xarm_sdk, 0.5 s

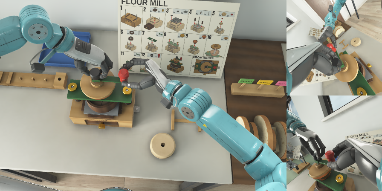R 474 -64 255, 0 91 -42, 97 11 24, 24, tips 15 27 125, 24 65 125, 6 65 126. L 475 26 263, 1 1 -100, -7 100 1, 24, tips 14 -27 124, 24 -67 125, 6 -65 124. Base. Camera 111 -128 918, 42 1 -91, 6 -100 2
right.set_servo_cartesian([473.9, -63.7, 255.0, 150.7, -61.2, 122.8])
right.set_gripper_position(209)
right.move_thumb(15.2, 26.6, 124.7)
right.move_index(23.6, 65.2, 125.5)
right.move_middle(6.2, 65.1, 125.5)
left.set_servo_cartesian([474.6, 26.2, 263.5, 179.5, 0.3, -175.8])
left.set_gripper_position(211)
left.move_thumb(14.4, -27.3, 123.9)
left.move_index(24.2, -66.8, 125.3)
left.move_middle(5.8, -65.5, 124.3)
base.move(0.0, 0.0, 0.0)

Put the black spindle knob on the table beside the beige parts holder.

right.set_servo_cartesian([473.9, -63.8, 254.5, 150.6, -61.2, 122.8])
right.set_gripper_position(187)
right.move_thumb(15.3, 28.6, 124.1)
right.move_index(23.3, 63.6, 125.5)
right.move_middle(6.2, 65.0, 125.6)
left.set_servo_cartesian([474.1, 25.0, 263.5, 180.0, -0.1, -124.4])
left.set_gripper_position(82)
left.move_thumb(17.1, -43.3, 119.9)
left.move_index(22.2, -57.5, 123.1)
left.move_middle(5.8, -60.2, 122.5)
base.move(-0.2, 0.1, 0.0)
